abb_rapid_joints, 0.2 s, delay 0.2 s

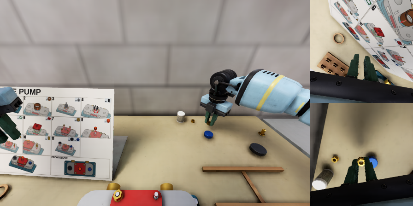R joints 132 33 -96 69 -84 91 -92, 644 -261 62, 2 -1 -100, -80 -60 -1, 16. L joints 147 70 -87 109 106 -110 -108, 441 386 186, 1 0 -100, 50 -87 0, 14. Torso joints 305. Base. Camera 235 0 409, 86 0 -51, 0 -100 0
T_ROB_R: MoveAbsJ [131.9,33.5,-95.6,68.9,-84.5,91.2,-91.6], vmax, fine, tool0;
T_ROB_R: g_MoveTo 16.2;
T_ROB_L: MoveAbsJ [147.5,70.1,-87.4,108.9,106.3,-110.5,-108.2], vmax, fine, tool0;
T_ROB_L: g_MoveTo 13.8;
Set_torso [305.1];
Set_base [0.0,0.0,0.0];

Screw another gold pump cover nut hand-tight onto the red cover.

T_ROB_R: MoveAbsJ [134.5,35.9,-92.8,88.8,-82.1,93.8,-105.3], vmax, fine, tool0;
T_ROB_R: g_MoveTo 0.1;
T_ROB_L: MoveAbsJ [147.7,70.1,-87.3,108.8,106.4,-110.7,-108.2], vmax, fine, tool0;
Set_torso [302.8];
Set_base [-0.1,0.0,0.0];
